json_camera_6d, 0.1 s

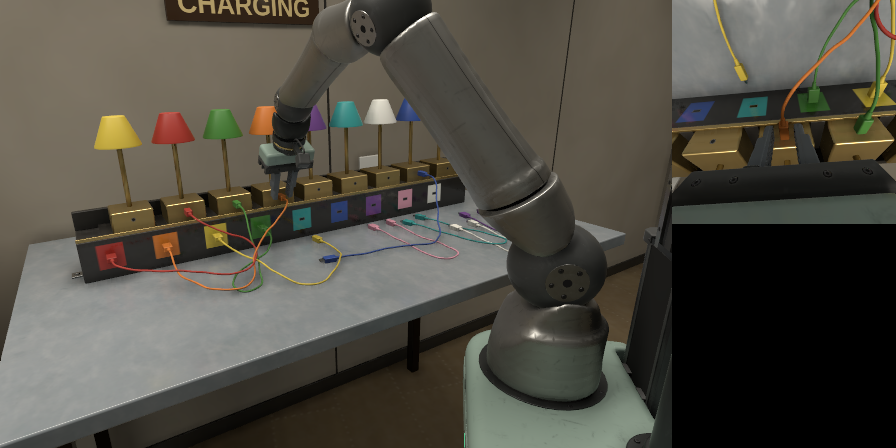R -124 -73 1015, -18 75 64, -87 18 -46, 26. Base. Camera 377, -3 -95 -32
{"arm": {"position": [-0.124, -0.073, 1.015], "rotation": [0.463, 0.639, -0.614, -0.867, 0.184, -0.462], "gripper": 0.026}, "base": [0.000, 0.000, 0.000]}

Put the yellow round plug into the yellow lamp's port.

{"arm": {"position": [-0.117, -0.085, 1.006], "rotation": [0.463, 0.639, -0.614, -0.867, 0.184, -0.463], "gripper": 0.026}, "base": [0.000, 0.000, 0.000]}
